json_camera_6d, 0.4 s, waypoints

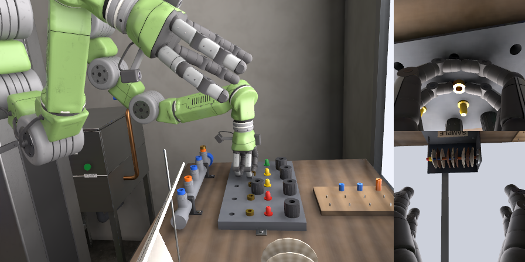R 47 -78 427, 86 52 -3, 20 -27 94, 126, tips 18 -74 147, 18 74 147, -18 74 147, -18 -74 147. L 155 139 1008, 10 96 26, 36 -28 89, 0, tips 18 8 130, 18 -4 130, -18 -15 130, -18 15 130. Base. Camera 409, -10 -96 -26
{"right": {"position": [0.047, -0.078, 0.427], "rotation": [-0.475, 0.812, 0.340, 0.203, -0.275, 0.940], "gripper": 0.126, "thumb": [0.018, -0.074, 0.147], "index": [0.018, 0.074, 0.147], "middle": [-0.018, 0.074, 0.147], "ring": [-0.018, -0.074, 0.147]}, "left": {"position": [0.155, 0.139, 1.008], "rotation": [-0.926, -0.001, 0.378, 0.363, -0.280, 0.889], "gripper": 0.000, "thumb": [0.018, 0.008, 0.130], "index": [0.018, -0.004, 0.130], "middle": [-0.018, -0.015, 0.130], "ring": [-0.018, 0.015, 0.130]}, "base": [0.000, 0.000, 0.000]}

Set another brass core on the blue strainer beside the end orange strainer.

{"right": {"position": [0.047, -0.078, 0.427], "rotation": [-0.475, 0.812, 0.340, 0.203, -0.274, 0.940], "gripper": 0.126, "thumb": [0.018, -0.074, 0.147], "index": [0.018, 0.074, 0.147], "middle": [-0.018, 0.074, 0.147], "ring": [-0.018, -0.074, 0.147]}, "left": {"position": [0.155, 0.135, 1.007], "rotation": [-0.926, 0.001, 0.378, 0.363, -0.280, 0.889], "gripper": 0.000, "thumb": [0.018, 0.004, 0.128], "index": [0.018, 0.003, 0.125], "middle": [-0.018, -0.009, 0.127], "ring": [-0.018, 0.009, 0.127]}, "base": [0.000, 0.000, 0.000]}
